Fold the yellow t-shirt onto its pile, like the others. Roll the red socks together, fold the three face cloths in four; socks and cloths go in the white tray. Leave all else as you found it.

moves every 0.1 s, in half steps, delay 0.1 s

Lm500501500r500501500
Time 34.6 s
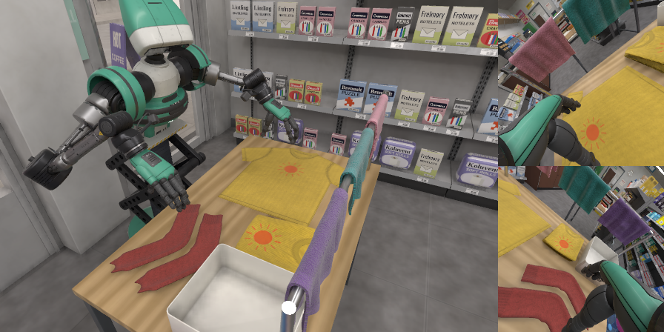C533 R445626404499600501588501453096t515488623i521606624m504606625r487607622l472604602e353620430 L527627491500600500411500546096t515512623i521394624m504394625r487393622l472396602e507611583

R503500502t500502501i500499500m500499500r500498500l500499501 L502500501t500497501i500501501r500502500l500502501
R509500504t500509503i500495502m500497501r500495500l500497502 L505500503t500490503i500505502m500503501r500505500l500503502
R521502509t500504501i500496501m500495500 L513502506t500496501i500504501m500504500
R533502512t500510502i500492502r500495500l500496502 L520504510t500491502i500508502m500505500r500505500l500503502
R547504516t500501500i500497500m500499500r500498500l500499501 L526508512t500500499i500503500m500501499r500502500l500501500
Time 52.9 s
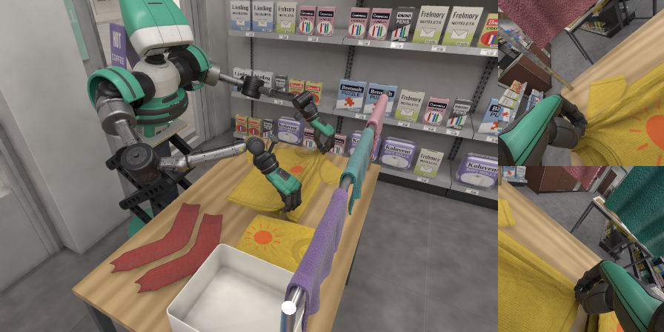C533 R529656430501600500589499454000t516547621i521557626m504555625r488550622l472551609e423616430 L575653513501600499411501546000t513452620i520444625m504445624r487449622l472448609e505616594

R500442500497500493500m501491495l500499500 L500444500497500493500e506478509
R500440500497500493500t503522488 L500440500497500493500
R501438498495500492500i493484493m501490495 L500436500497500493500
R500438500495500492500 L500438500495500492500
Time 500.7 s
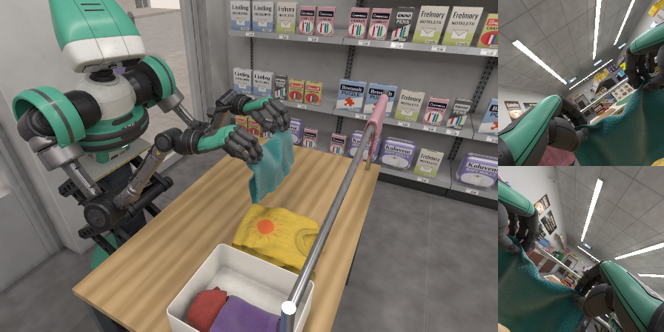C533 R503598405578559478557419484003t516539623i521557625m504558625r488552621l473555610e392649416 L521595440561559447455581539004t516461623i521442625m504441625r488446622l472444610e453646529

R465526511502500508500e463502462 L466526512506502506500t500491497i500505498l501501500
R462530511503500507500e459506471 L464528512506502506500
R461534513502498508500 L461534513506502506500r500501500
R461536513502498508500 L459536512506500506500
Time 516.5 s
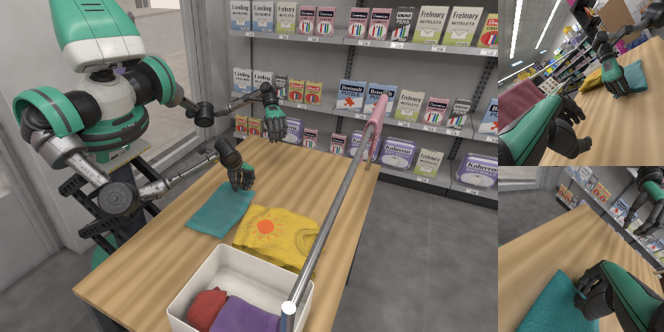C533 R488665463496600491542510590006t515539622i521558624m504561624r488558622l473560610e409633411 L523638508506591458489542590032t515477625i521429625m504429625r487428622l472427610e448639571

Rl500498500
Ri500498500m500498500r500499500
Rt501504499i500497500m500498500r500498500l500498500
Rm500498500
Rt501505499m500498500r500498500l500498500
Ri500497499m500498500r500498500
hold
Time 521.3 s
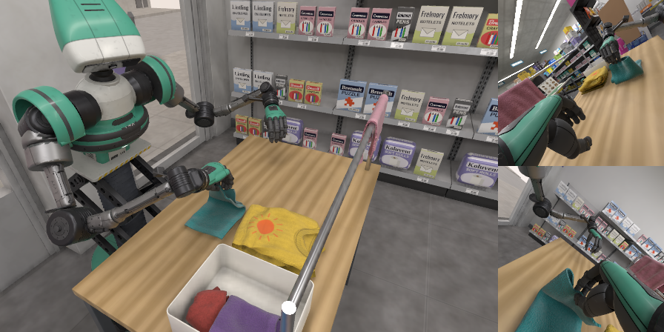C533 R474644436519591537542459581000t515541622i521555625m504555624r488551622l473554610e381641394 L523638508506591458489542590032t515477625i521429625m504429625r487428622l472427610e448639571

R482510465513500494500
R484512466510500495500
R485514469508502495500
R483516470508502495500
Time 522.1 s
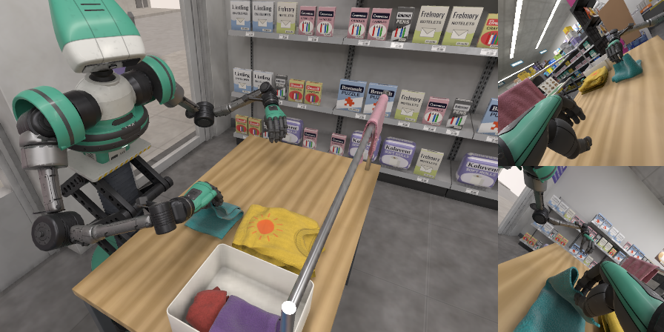C533 R468650423526583549540445573000t515541622i521555625m504555624r488551622l473554610e370645394 L523638508506591458489542590032t515477625i521429625m504429625r487428622l472427610e448639571

R486534474504502498500
R487532475
R490528479503500499500
R493520486
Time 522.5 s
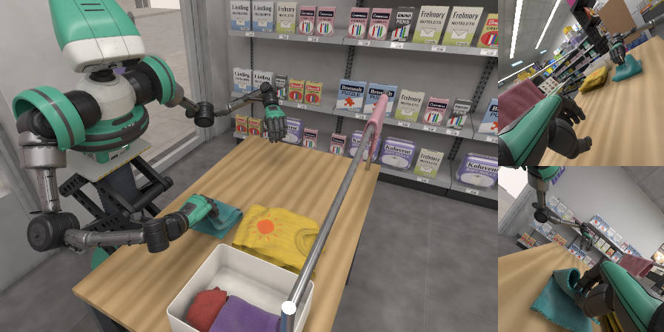C533 R465656418528582550540442571000t515541622i521555625m504555624r488551622l473554610e367646394 L523638508506591458489542590032t515477625i521429625m504429625r487428622l472427610e448639571

R495514490
hold
hold
R500500500
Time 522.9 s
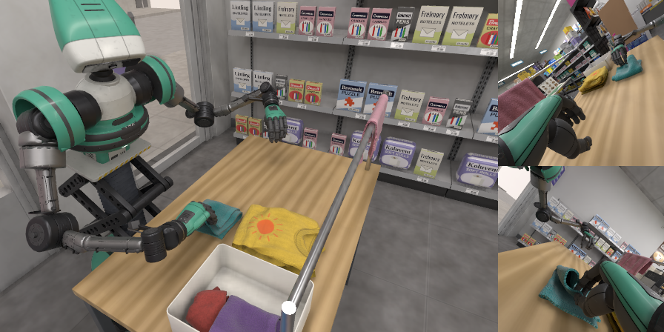C533 R464659416528581551539442571000t515541622i521555625m504555624r488551622l473554610e366647395 L523638508506591458489542590032t515477625i521429625m504429625r487428622l472427610e448639571

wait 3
R497498498501500498500
R495500497
R493500493
R493500493
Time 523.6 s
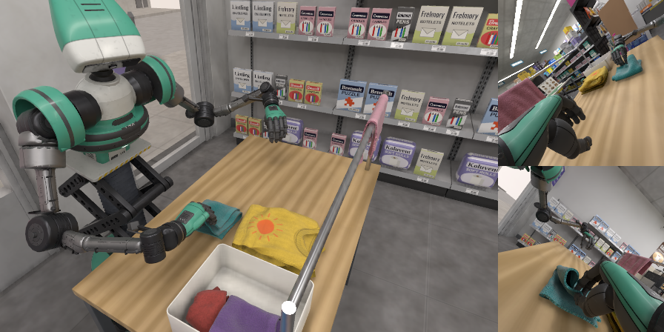C533 R463659415529581551539441571000t515541622i521555625m504555624r488551622l473554610e365647395 L523638508506591458489542590032t515477625i521429625m504429625r487428622l472427610e448639571

R494502491496500502500t500503500i499496499m500499500r500502500l499501500
R494502494493500503500t500497501i500501499m500503500r500506500l500505500
R496500495490502505500t500493502i500504500m500505501r500508500l499508500
R498500496486502507500t500493502r500507500l500505499
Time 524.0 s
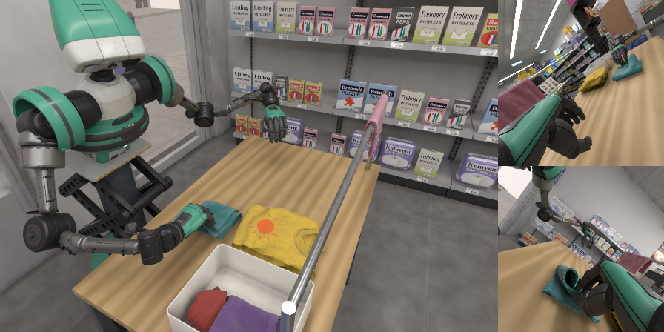C533 R462660413528582550540443572000t515541623i521556625m504556625r488553621l472555610e364646394 L523638508506591458489542590032t515477625i521429625m504429625r487428622l472427610e448639571

R499500497484500511500t500491502i500506501m500505501r500507500l500506500
R499502497482500510500t500496500i500503500m500502500r500504500l500504500
R498502499482500510500t500494500i500505500m500505500r500506500l500507500
R498500496482500510500t500499500i500501500m500501500r500501500l500502500
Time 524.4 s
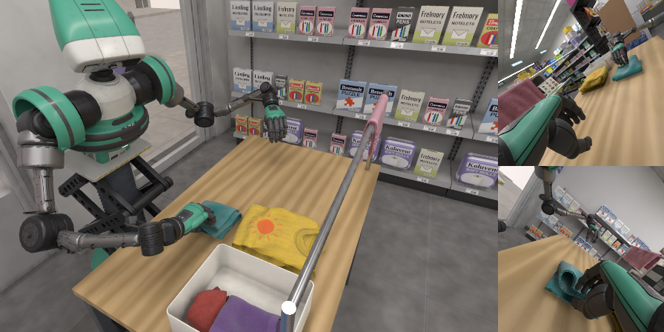C533 R462661413522589540543454577014t515532625i521562625m504561626r488562621l473563609e365644391 L523638508506591458489542590032t515477625i521429625m504429625r487428622l472427610e448639571

R498500496482500510500t500495500i500505500m500505500r500505500l500505500
R496502495482500510500t500498500i500502500m500502500r500502500l500502500
R496502495482500510500t500495500i500505500m500505500r500505500l500505500
R495502492482500510500t500498500i500502500m500502500r500502500l500502500
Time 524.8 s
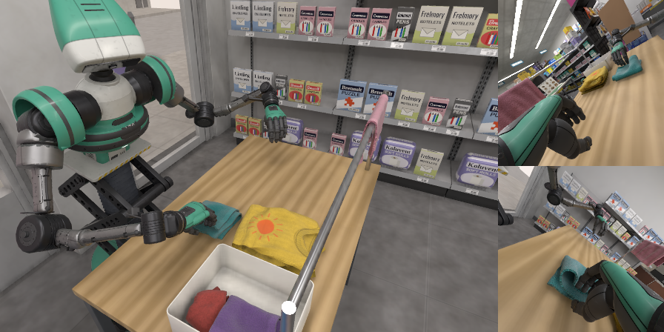C533 R461661411516594528546467583022t515528625i521566625m504565625r488566621l473568609e365642388 L523638508506591458489542590032t515477625i521429625m504429625r487428622l472427610e448639571

R497502493482500510500t500496500i500504500m500504500r500504500l500504500
R497502493484500511500t500498500i500501500m500501500r500502500l500501500
R498500496485500509500t500496500i500504500m500504500r500504500l500504500
R498498499487500506500t500498500i500502500m500502500r500502500l500502500
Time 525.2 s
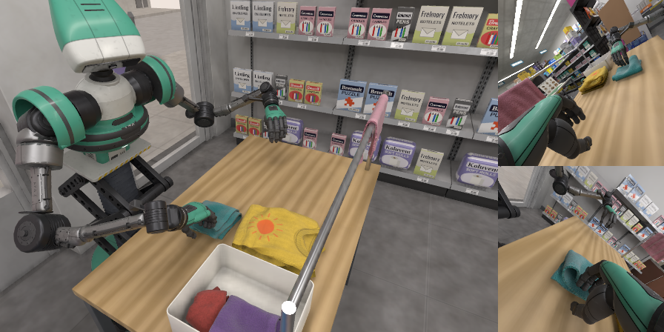C533 R460662409509598516548481586029t515525625i521569625m504569625r488570621l473572609e367639386 L523638508506591458489542590032t515477625i521429625m504429625r487428622l472427610e448639571

R499494502490500505500t500497500i500503500m500503500r500503500l500503500
R502486504490500505500
R505474508491500506500t500498500i500502500m500502500r500502500l500502500
R506466513492498505500t500498500m500502500l500502500
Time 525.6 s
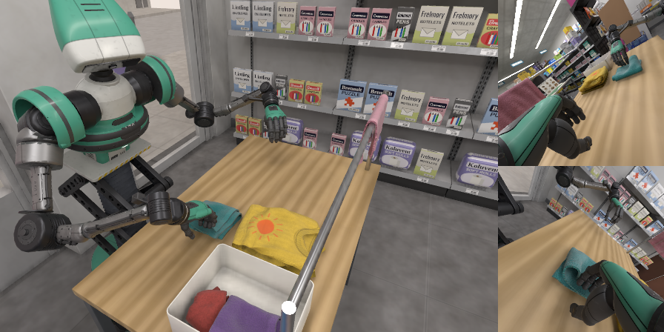C533 R460661409505600508548491587035t515522625i521572625m504572625r488573621l473575609e369637385 L523638508506591458489542590032t515477625i521429625m504429625r487428622l472427610e448639571

R507460514493498503500i500501500r500501500
R508462517493498503500i500501500r500501500
R509468520493498503500t500499500
R510478521492498505500
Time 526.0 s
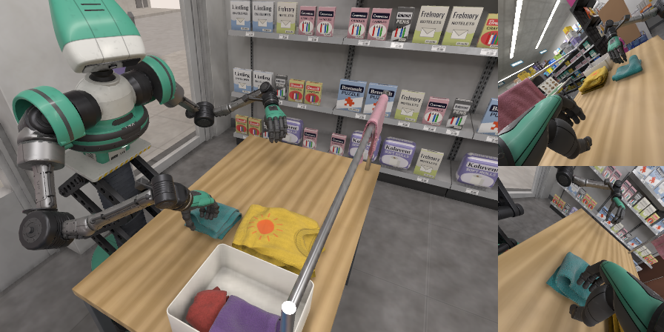C533 R461654412502600503548497588038t515520625i521573625m504574626r488574621l473576609e374635384 L523638508506591458489542590032t515477625i521429625m504429625r487428622l472427610e448639571

R514488523492500505500
R517496530492500505500
R521500537492500505500
R526500545492500505500
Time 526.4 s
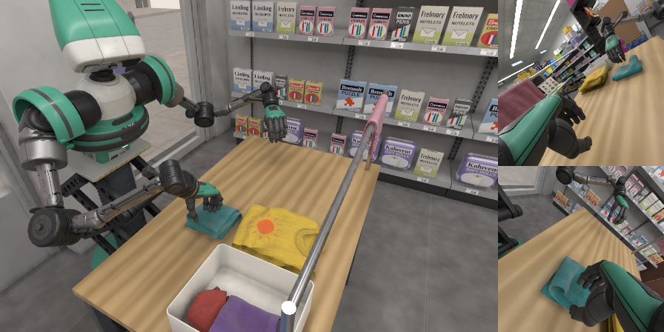C533 R464651416499600497547503588039t515520625i521574625m504574626r488575622l473576609e380633385 L523638508506591458489542590032t515477625i521429625m504429625r487428622l472427610e448639571

R527502551490500505500
R529502554491500503500
R530500553491500503500
R530500550492500505500
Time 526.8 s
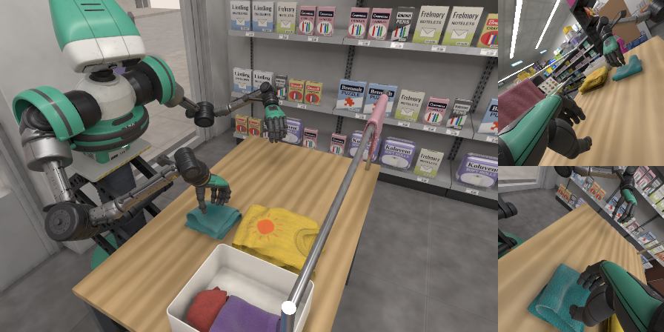C533 R469651426495599491547510588039t515520625i521574625m504574626r488575622l473576609e389632389 L523638508506591458489542590032t515477625i521429625m504429625r487428622l472427610e448639571

R527500546493500503500
R523502541494500501500
R517500530494500501500
R510498518
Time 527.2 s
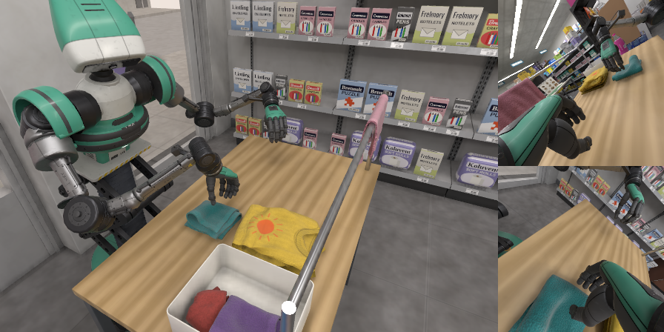C533 R475652435492599486546516587039t515520625i521574625m504574626r488575622l473576609e397631394 L523638508506591458489542590032t515477625i521429625m504429625r487428622l472427610e448639571

R505500508
hold
hold
hold
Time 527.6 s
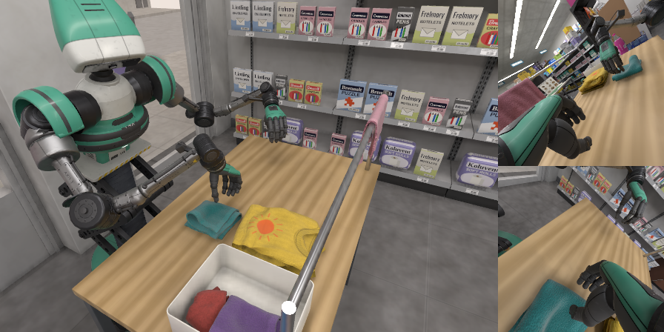C533 R476652437492598484546518587039t515520625i521574625m504574626r488575622l473576609e399630396 L523638508506591458489542590032t515477625i521429625m504429625r487428622l472427610e448639571

R499502502
R499506502
R500514500
R500520500
R499526502502498501500
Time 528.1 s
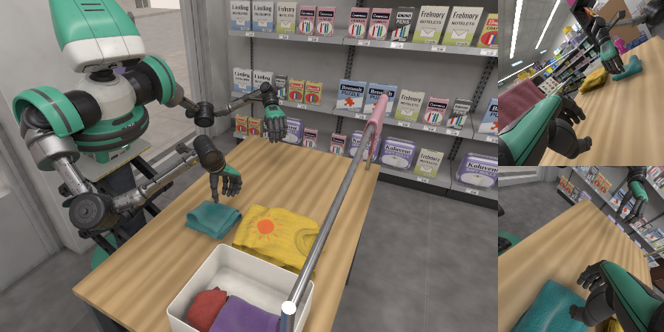C533 R476653438492598484546517587039t515520625i521574625m504574626r488575622l473576609e399631396 L523638508506591458489542590032t515477625i521429625m504429625r487428622l472427610e448639571

R499528502503496499500
R499530502
R500528500501498498500
R498526499
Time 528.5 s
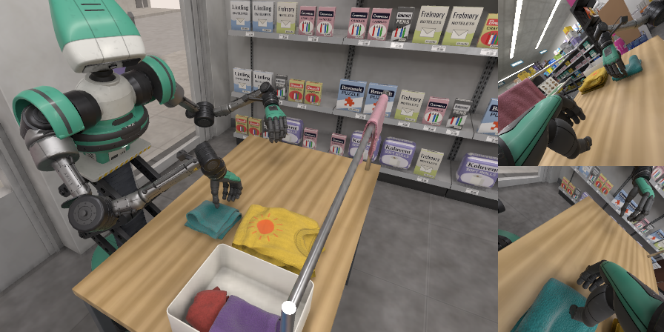C533 R476659438493599486545516588039t515520625i521574625m504574626r488575622l473576609e397633396 L523638508506591458489542590032t515477625i521429625m504429625r487428622l472427610e448639571

R500522500500498500500
R500518500
R500512500
hold
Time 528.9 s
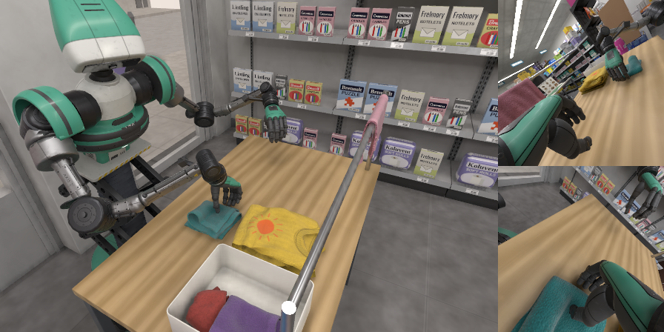C533 R476663438493599486544516589039t515519625i521574625m504574626r488575622l473576609e396634397 L523638508506591458489542590032t515477625i521429625m504429625r487428622l472427610e448639571

hold
hold
Rt500503500i500499500m500499500r500495500l500495500
R498500499t501508499i500496500m500498500r500494500l500494500
R498500496497500501500t500502500i500499500m500499500r500496500l500496500
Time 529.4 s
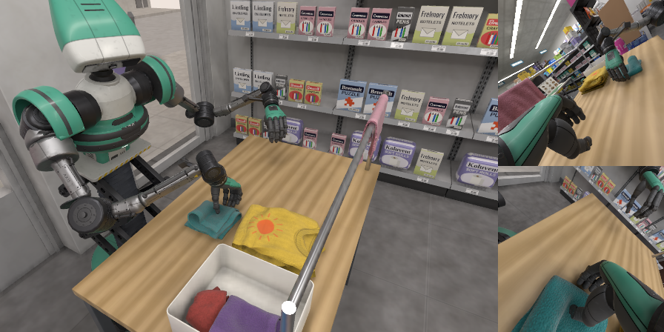C533 R476664438493599485544516588038t515520625i521573625m504574625r488572622l473574609e396634397 L523638508506591458489542590032t515477625i521429625m504429625r487428622l472427610e448639571

R498500496t500506499i500497499m500498499r500497500l500497500
R498502496496500502500t500501500i500498500m500497500r500501500l500501500
Rt500502500m500499500r500497500l500497500
R499500497496500502500t500506499i500497500m500499500
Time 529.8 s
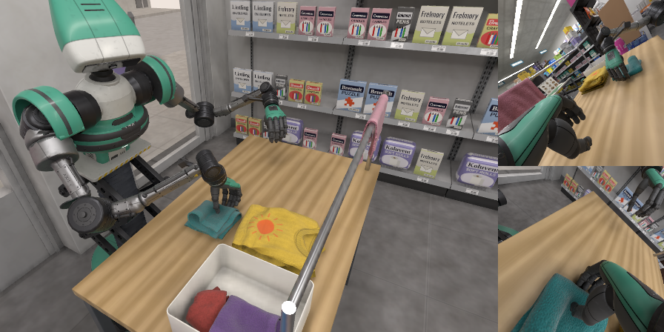C533 R476664437492598483543519588031t515524624i521570625m504571625r488569622l473571609e396634396 L523638508506591458489542590032t515477625i521429625m504429625r487428622l472427610e448639571

R498500496t501511498i500494499m500497499r500496500l500496500
R498500496496500502500
R498500496496500502500i500495499m500497499r500498500l500498500
R498500499494500501500t501507499m500497500r500498500l500498500
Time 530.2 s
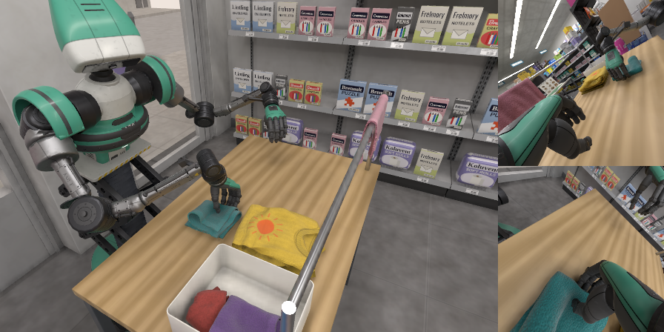C533 R475664436490598481543522588021t515531623i521565625m504568624r488565622l473567609e397633396 L523638508506591458489542590032t515477625i521429625m504429625r487428622l472427610e448639571

R498502499494500501500i500497500r500498500l500498500
R498502499493500503500i500497500m500498500r500498500l500498500
R499502497495500504500t500506499i500496500m500498500r500497500l500497500
R499502497493500503500m500497500r500497500
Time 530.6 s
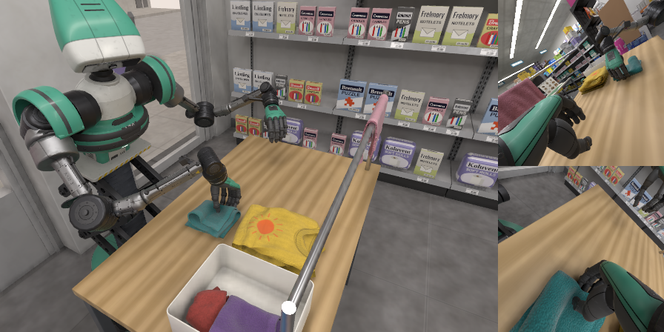C533 R475664436489597476543526587015t516534623i521563625m504566624r488563622l473565609e398633396 L523638508506591458489542590032t515477625i521429625m504429625r487428622l472427610e448639571

R499500497493500503500t500506499i500496499r500497500l500497500
Ri500496499m500497500r500497500
Rt500506498i499495499l499498500
Rm500497499r500498500l499498500
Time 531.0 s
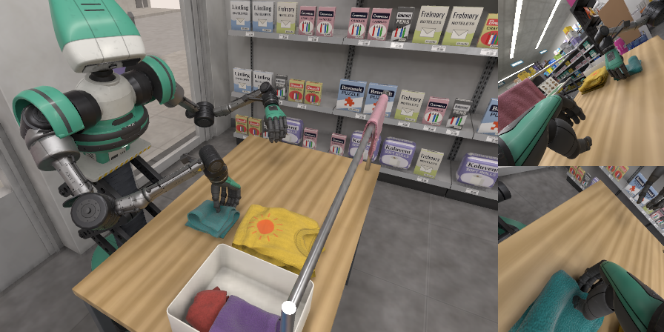C533 R475664435487595473542530586011t516536623i521561625m504563625r488559622l473561609e399632397 L523638508506591458489542590032t515477625i521429625m504429625r487428622l472427610e448639571

Rt500506498r500498500
hold
Ri500496499
hold
hold
Rl500499500
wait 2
R498498499
R498492499
R498484496
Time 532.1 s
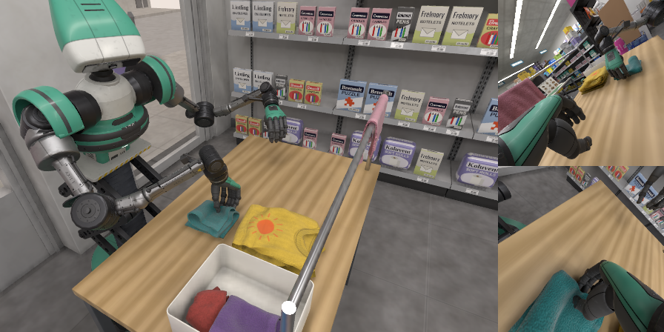C533 R475664435487596473542530586010t516536623i520561625m504562624r488558622l472559609e399632397 L523638508506591458489542590032t515477625i521429625m504429625r487428622l472427610e448639571

R498478496t500506498i500496499m500498500
R498472496
R496468495
R497466493i500496499r500499500
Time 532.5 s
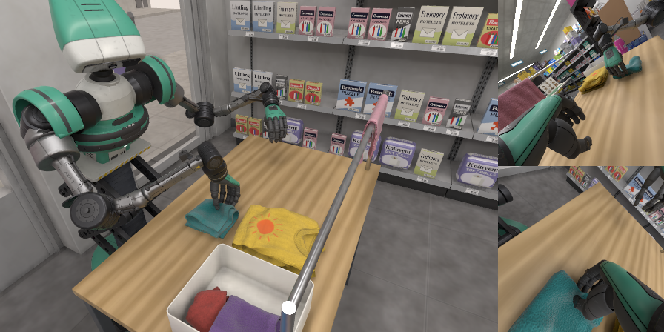C533 R474660434487596473542530586009t516537623i521560625m504561625r488558622l472559609e399631396 L523638508506591458489542590032t515477625i521429625m504429625r487428622l472427610e448639571

R497466493t500506499
R497464491502500501500
R495460490503502499500m500498499
R494456487503504499500t500507498i500495499r500499500l500499500
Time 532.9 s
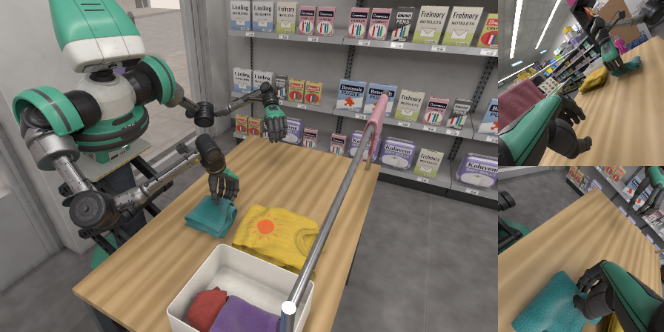C533 R474653433487596474542529586008t516537623i521560625m504561625r488557622l472559609e400628395 L523638508506591458489542590032t515477625i521429625m504429625r487428622l472427610e448639571

R495454485504504498500m500497500
R495452482504506498500
R494450480504508498500t500507498r500499500l500499500
R492448478507510497500t500508498i500494499m501497499r500498500l500498500e495474475
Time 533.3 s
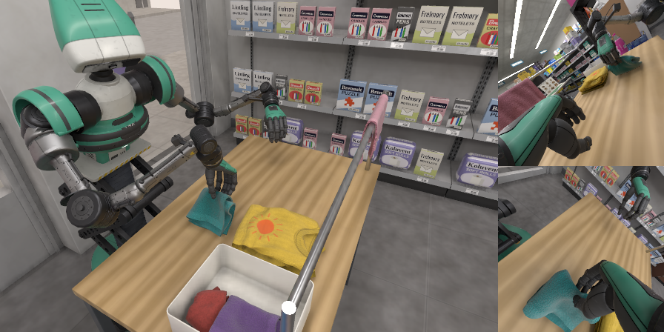C533 R473644430488596477545526585008t516537623i521559625m504560625r488556622l472558609e400626393 L523638508506591458489542590032t515477625i521429625m504429625r487428622l472427610e448639571

R494450477507510497500e490468467
R493456474504512498500t501509497i500494498e491472470
R493460474504512498500i500494498m500496499r500499500l500499500e491482480
R496462473504514498500r500499500
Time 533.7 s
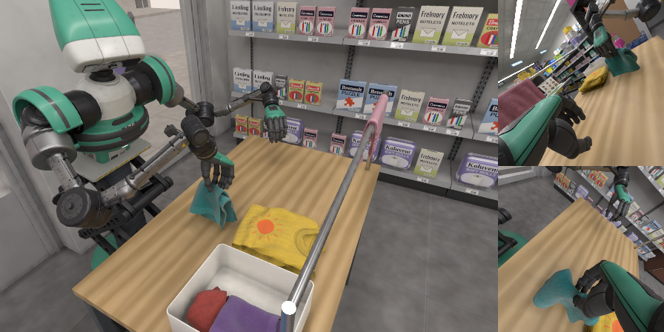C533 R472634425488597481552522582007t515537624i521559626m504560625r488555622l472556609e399621387 L523638508506591458489542590032t515477625i521429625m504429625r487428622l472427610e448639571

R495462471504516498500i499494498
R496464466504518498500
R496464462504522498500
R498466458504524498500
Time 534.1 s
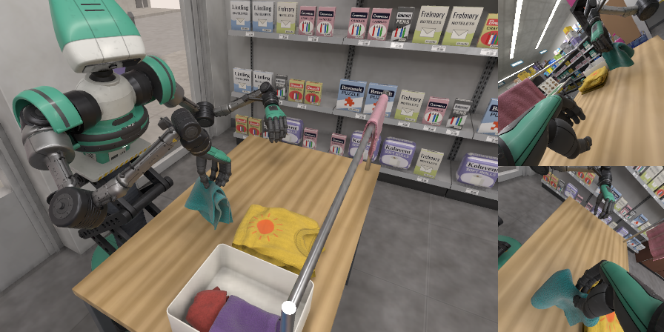C533 R471627420488598485561519577007t515537623i521559625m504560626r488554622l472556609e397618384 L523638508506591458489542590032t515477625i521429625m504429625r487428622l472427610e448639571

R498466458502526497500
R500466455503530495500
R500468455503532495500
R503472452502532497500
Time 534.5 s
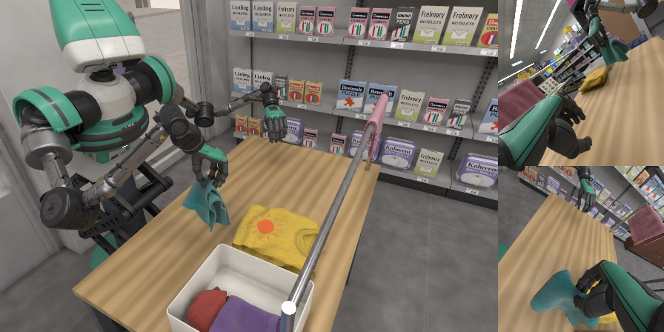C533 R471620411488599490575516564007t514537623i521558625m504560626r488554622l472556609e394616381 L523638508506591458489542590032t515477625i521429625m504429625r487428622l472427610e448639571

R503474452501532498500
R503476452501532498500
R504480453501532498500
R504484453499530497500
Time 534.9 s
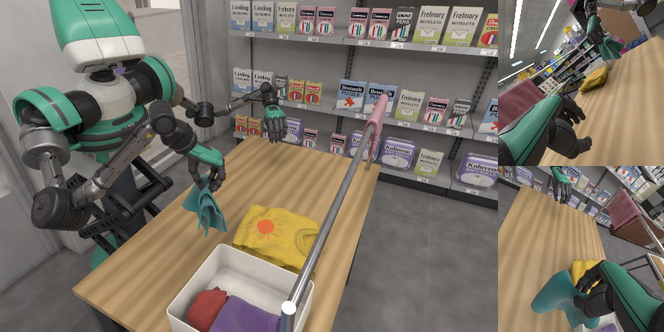C533 R471615402488599494588514546006t514537623i521558625m504560626r488554622l472556609e392613379 L523638508506591458489542590032t515477625i521429625m504429625r487428622l472427610e448639571

R506488454499530497500
R507490452500530500500
R510494452500530500500
R512494448500532500500
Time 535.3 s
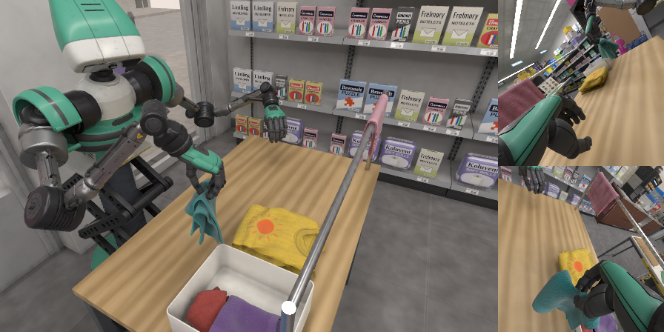C533 R472612392488599497596513526006t514537623i521558625m504560626r488554622l472556609e390612377 L523638508506591458489542590032t515477625i521429625m504429625r487428622l472427610e448639571

R514494445498534499500
R515494443500536500500
R516496442500536500500
R519496441500536500500
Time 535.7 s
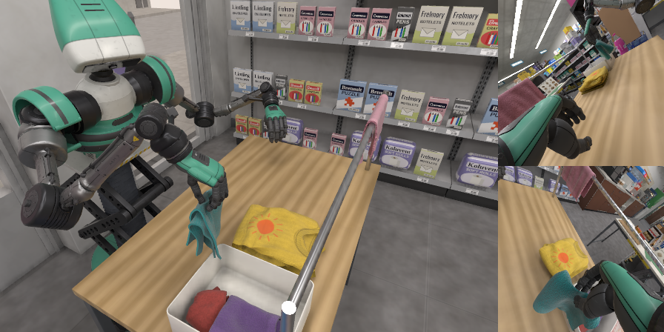C533 R475611381487599500599513503006t513537623i521558625m504560626r488554622l472556609e390609376 L523638508506591458489542590032t515477625i521429625m504429625r487428622l472427610e448639571

R519496441499536502500
R520496444499536502500
R519496445498534499500
R518496450498530499500
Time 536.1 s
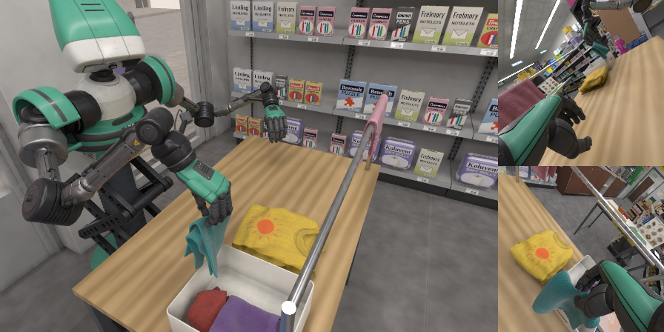C533 R479611369486599503597514478006t513537623i521558625m504560626r488554622l472556609e392606376 L523638508506591458489542590032t515477625i521429625m504429625r487428622l472427610e448639571

R517498456500526500500
R515498462500524500500
R511498469500520500500
R508496477498514499500
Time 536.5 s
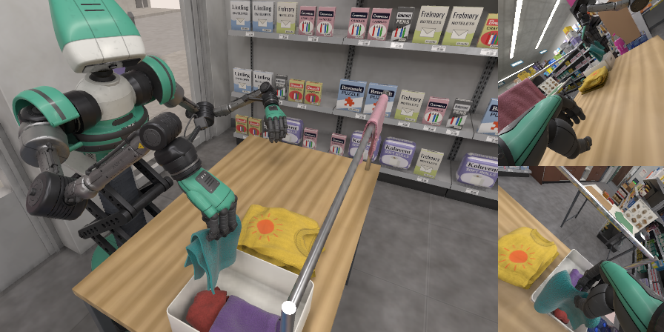C533 R483611360487599506591514460006t513538623i521558625m504560626r488554622l472556609e395602377 L523638508506591458489542590032t515477625i521429625m504429625r487428622l472427610e448639571

R504498486500508500500
R502500494
hold
hold
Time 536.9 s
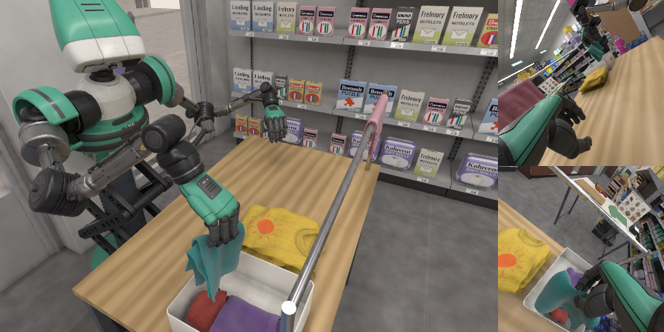C533 R484611356487599507588514454006t513538623i521558625m504560626r488554622l472556609e397601378 L523638508506591458489542590032t515477625i521429625m504429625r487428622l472427610e448639571

hold
hold
hold
hold
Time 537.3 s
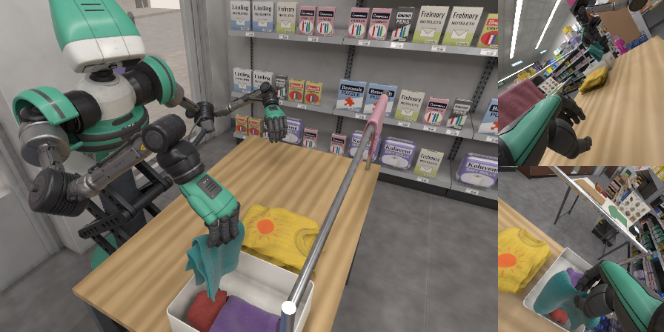C533 R484611356487599507588514454006t513538623i521558625m504560626r488554622l472556609e397601378 L523638508506591458489542590032t515477625i521429625m504429625r487428622l472427610e448639571

hold
hold
hold
hold
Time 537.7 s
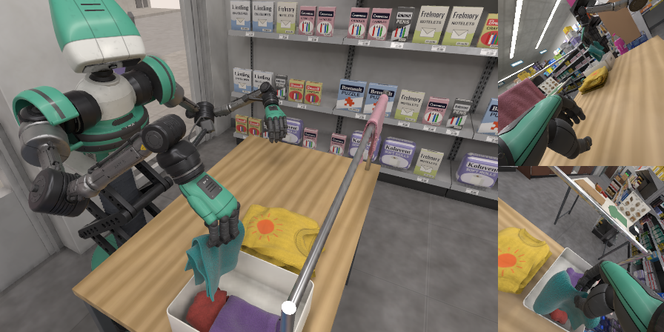C533 R484611356487599507588514454006t513538623i521558625m504560626r488554622l472556609e397601378 L523638508506591458489542590032t515477625i521429625m504429625r487428622l472427610e448639571

R500498500500502500500
hold
hold
hold
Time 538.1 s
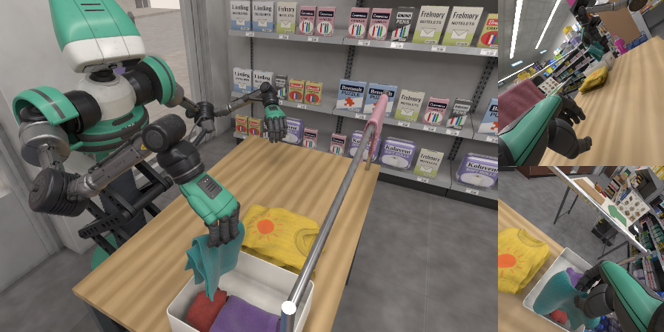C533 R484610356487599507587514453006t513538623i521558625m504560626r488554622l472556609e397601378 L523638508506591458489542590032t515477625i521429625m504429625r487428622l472427610e448639571

hold
hold
hold
hold
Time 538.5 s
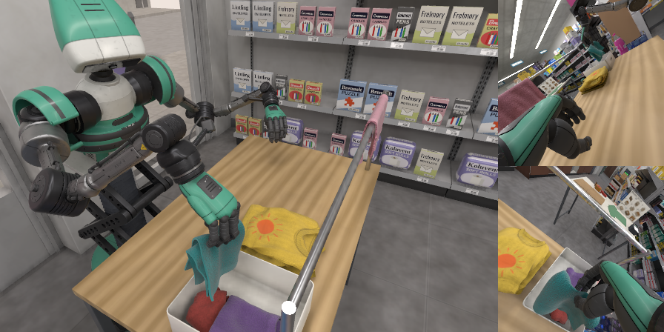C533 R484610356487599507587514453006t513538623i521558625m504560626r488554622l472556609e397601378 L523638508506591458489542590032t515477625i521429625m504429625r487428622l472427610e448639571

hold
hold
hold
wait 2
R500504500
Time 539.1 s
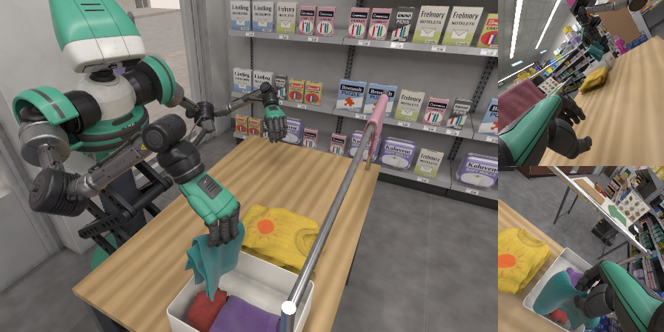C533 R484610356487599507587514453006t513538623i521558625m504560626r488554622l472556609e397601378 L523638508506591458489542590032t515477625i521429625m504429625r487428622l472427610e448639571

R503510499
R506518499501500503500
R507524500502500504500
R509528501502500504500
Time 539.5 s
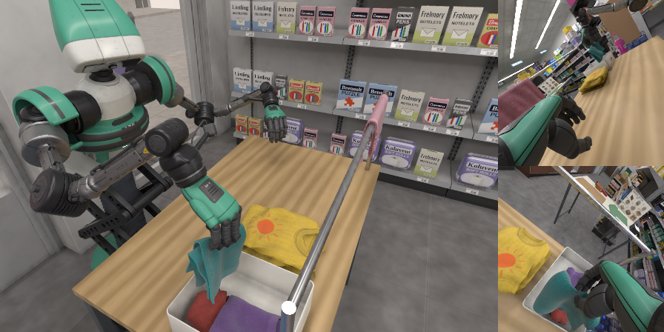C533 R485613356486599507587515453006t513538623i521558625m504560626r488554622l472556609e397601378 L523638508506591458489542590032t515477625i521429625m504429625r487428622l472427610e448639571

R509528501501500503500
R507526500501500503500
R504526500
R504524500502500501500
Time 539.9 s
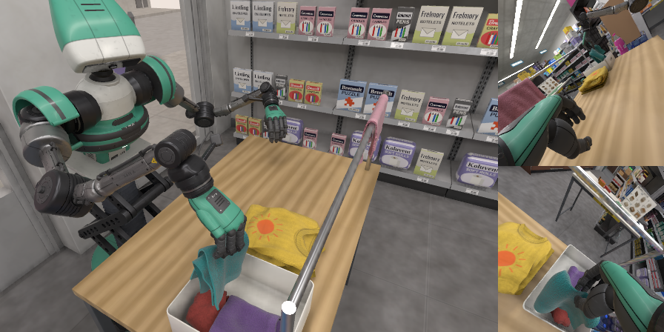C533 R486619356484598508587518454006t513538623i521558625m504560626r488554622l472556609e398603379 L523638508506591458489542590032t515477625i521429625m504429625r487428622l472427610e448639571

R504524500
R506522499501500503500
R505522496
R508518495
